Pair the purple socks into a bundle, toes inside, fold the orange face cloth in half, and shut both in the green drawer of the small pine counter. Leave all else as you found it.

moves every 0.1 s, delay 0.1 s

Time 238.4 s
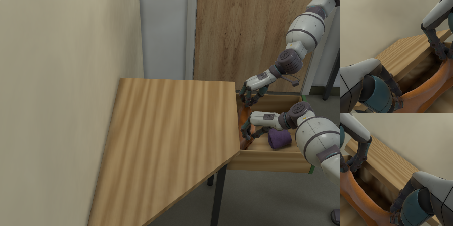C545 R590811580475597495405475481000t521543654i530563655m506559652e692727678 L588813532476597508592526470001t524454654i530431655m505434654e638730409

R521530499501500496500 L520529499499500496500e505515503
R524524498501500496500 L523524499499500496500e505512503
R525520498501500495500 L525521499498500495500
R524516499501500495500 L524517499498500494500
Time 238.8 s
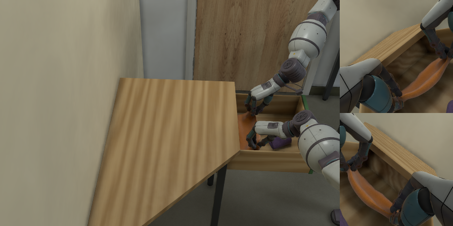C545 R599823580481598496404480481000t521543654i530563655m506559652e694732677 L597825531481598506593520469001t524454654i530431655m505434653e640737410

R523514500501500494500 L523513498498500494500
R520512500502500493500e499497501 L520511498498500494500e500502501
R513512500502500493500t504531488e495497499 L512512498498500494500e498500504
R506514500501500494500e494501497 L506515499498500494500e498501505
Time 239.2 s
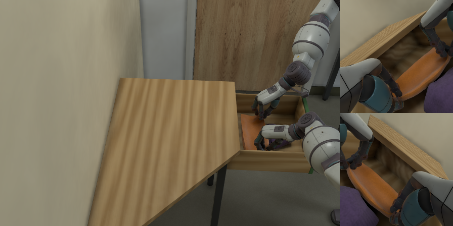C545 R608829579489599498403489480000t521543654i530562655m506559652e695732677 L606830530489599504594511469001t524454654i530432655m505434653e641740410

R500517501e493504495 L499517499498500495500e498503505
R495516501501500497500e493505495 L496515500499500497500e498503505
R496509501e495503496 L496510500
hold
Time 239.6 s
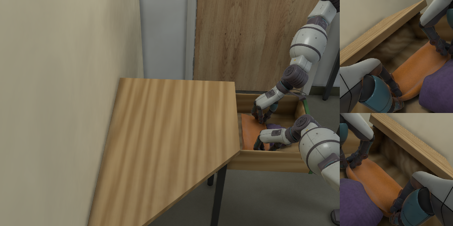C545 R608836580495600499402495480000t521543654i530562655m506559652e693734675 L606837530495600501595505469001t524454654i530432655m505434653e641741413

R500500500
hold
hold
hold
